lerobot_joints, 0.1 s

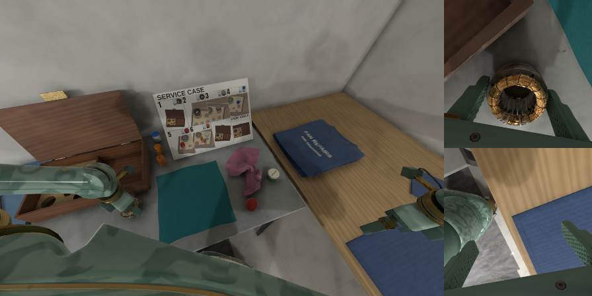R joints 79 86 -91 127 106 -92 45, 329 -383 165, -1 0 -100, 42 -91 0, 110. L joints 56 89 -103 129 67 -62 54, 222 390 35, -1 0 -100, -29 -96 0, 73. Torso joints 360. Base. Head 14 52. Camera 131 19 610, 60 16 -78, 25 -97 0
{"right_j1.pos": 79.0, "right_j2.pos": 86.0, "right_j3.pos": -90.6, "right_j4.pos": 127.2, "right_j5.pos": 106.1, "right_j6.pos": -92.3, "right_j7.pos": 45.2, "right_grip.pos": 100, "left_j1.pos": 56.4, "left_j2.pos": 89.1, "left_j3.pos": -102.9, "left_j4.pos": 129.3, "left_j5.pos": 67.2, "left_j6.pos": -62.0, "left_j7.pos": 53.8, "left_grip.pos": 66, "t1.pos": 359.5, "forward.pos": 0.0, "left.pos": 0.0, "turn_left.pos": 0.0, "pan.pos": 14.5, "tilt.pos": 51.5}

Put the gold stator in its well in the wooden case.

{"right_j1.pos": 79.0, "right_j2.pos": 86.0, "right_j3.pos": -90.5, "right_j4.pos": 127.3, "right_j5.pos": 106.1, "right_j6.pos": -92.3, "right_j7.pos": 45.3, "right_grip.pos": 100, "left_j1.pos": 56.4, "left_j2.pos": 89.1, "left_j3.pos": -102.9, "left_j4.pos": 129.1, "left_j5.pos": 67.2, "left_j6.pos": -61.8, "left_j7.pos": 53.5, "left_grip.pos": 57, "t1.pos": 359.5, "forward.pos": 0.1, "left.pos": 0.0, "turn_left.pos": 0.0, "pan.pos": 14.5, "tilt.pos": 51.4}
